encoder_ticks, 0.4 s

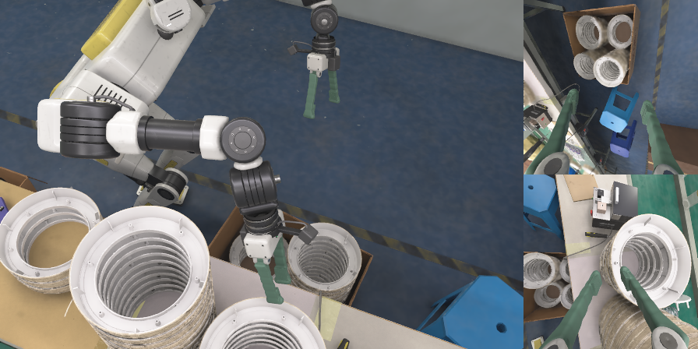R joints 17 145 28 78 -75 24 -66, 707 -578 997, 32 -32 -89, -5 -95 32, 39. L joints 155 21 -83 93 -77 16 149, 670 28 890, 18 -39 -90, 37 88 -30, 124. Torso joints 140. Camera 765 -948 1926, -15 55 -82, 95 30 2
2240,3701,2363,2937,1198,2323,1299,39,3811,2290,1100,3106,1171,2229,3739,124,140

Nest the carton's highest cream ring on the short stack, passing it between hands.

2307,3719,2418,3091,1151,2330,1425,106,3811,2290,1100,3106,1171,2228,3739,124,139
